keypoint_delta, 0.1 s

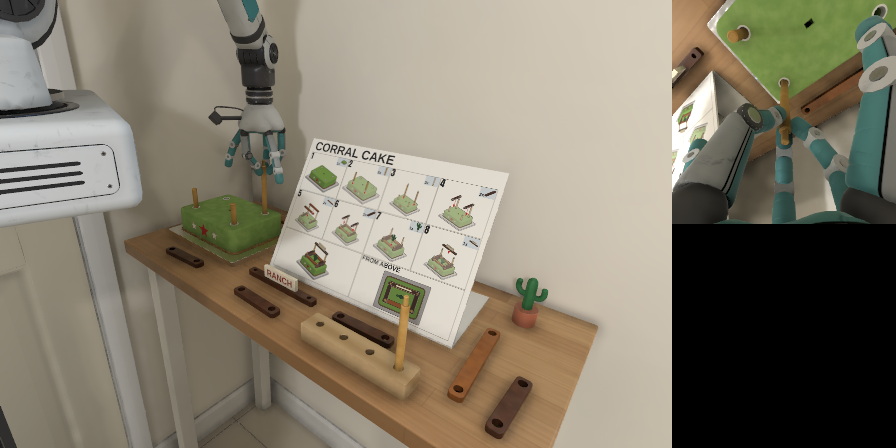R -165 250 917, 0 100 1, 66 -1 75, 9, tips 0 -10 147, 93 -30 143, 8 11 147, -8 11 147, -94 -30 143. Base. Camera 1257, 1 39 92, 100 -3 0

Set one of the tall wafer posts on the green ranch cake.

R500504500505499507494499494t500504498i500500500m498497498r503495497l500500500 B500500500
